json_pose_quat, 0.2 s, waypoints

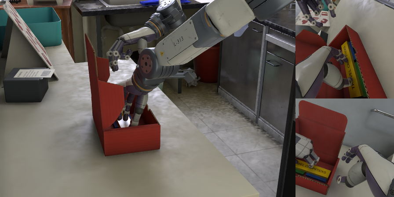R 486 -82 910, 32 37 -87, 95 -7 32, 46, tips 15 16 125, 24 77 125, 6 78 125, -10 40 66, -22 39 59. L 520 74 824, 27 -1 -96, -14 99 -5, 46, tips 14 -16 124, 23 -76 126, 6 -78 125, -10 -40 66, -21 -39 59. Base. Camera 733 1047 1311, -24 -89 -39, -96 27 0
{"right": {"position": [0.486, -0.082, 0.910], "rotation": [0.020, -0.685, -0.683, -0.254], "gripper": 0.046, "thumb": [0.015, 0.016, 0.125], "index": [0.024, 0.077, 0.125], "middle": [0.006, 0.078, 0.125], "ring": [-0.010, 0.040, 0.066], "little": [-0.022, 0.039, 0.059]}, "left": {"position": [0.520, 0.074, 0.824], "rotation": [0.134, -0.074, 0.988, -0.013], "gripper": 0.046, "thumb": [0.014, -0.016, 0.124], "index": [0.023, -0.076, 0.126], "middle": [0.006, -0.078, 0.125], "ring": [-0.010, -0.040, 0.066], "little": [-0.021, -0.039, 0.059]}, "base": [0.000, 0.000, 0.000]}

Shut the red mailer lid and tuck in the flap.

{"right": {"position": [0.487, -0.081, 0.909], "rotation": [0.020, -0.685, -0.682, -0.253], "thumb": [0.016, 0.016, 0.125], "index": [0.023, 0.078, 0.125], "middle": [0.006, 0.077, 0.125], "little": [-0.021, 0.039, 0.059]}, "left": {"position": [0.517, 0.077, 0.814], "rotation": [0.129, -0.077, 0.989, -0.012], "gripper": 0.045, "thumb": [0.021, -0.017, 0.125], "index": [0.024, -0.077, 0.126], "ring": [-0.010, -0.041, 0.066]}}
